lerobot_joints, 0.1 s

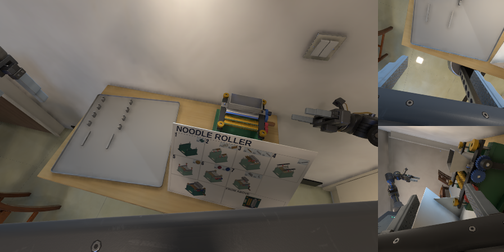R joints 23 75 -52 80 -1 73 122, 464 -441 205, 31 95 -1, 40 -13 -91, 80. L joints 149 50 -133 118 -80 33 136, 424 395 395, 0 0 -100, -17 -98 0, 110. Torso joints 809. Base. Head -3 56. Camera 121 -4 673, 56 -3 -83, -5 -100 0
{"right_j1.pos": 22.6, "right_j2.pos": 74.8, "right_j3.pos": -51.9, "right_j4.pos": 79.8, "right_j5.pos": -1.2, "right_j6.pos": 72.6, "right_j7.pos": 122.3, "right_grip.pos": 73, "left_j1.pos": 148.7, "left_j2.pos": 50.3, "left_j3.pos": -133.3, "left_j4.pos": 117.6, "left_j5.pos": -80.0, "left_j6.pos": 32.8, "left_j7.pos": 136.4, "left_grip.pos": 100, "t1.pos": 809.0, "forward.pos": 0.0, "left.pos": 0.0, "turn_left.pos": 0.0, "pan.pos": -3.1, "tilt.pos": 56.0}

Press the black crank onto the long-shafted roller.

{"done": true}
